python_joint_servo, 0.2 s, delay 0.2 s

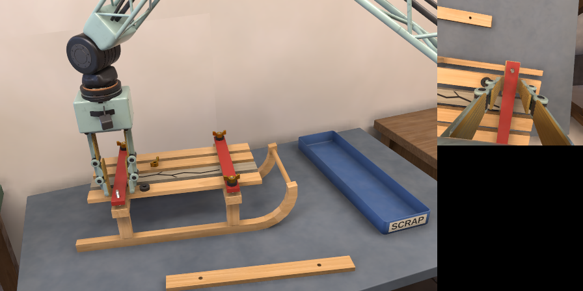R joints -29 49 84 0 46 -121, 817 430 173, 1 0 -100, 51 86 1, 48. Torso joints 146. Base. Camera -97 773 764, 72 -52 -47, -61 -79 -5
arm.servo_j([-0.500, 0.862, 1.469, 0.000, 0.805, -2.108])
arm.gripper.move(0.048)
torso.move(0.146)
base.move(0.000, 0.000, 0.000)

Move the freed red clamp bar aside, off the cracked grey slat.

arm.gripper.move(0.000)
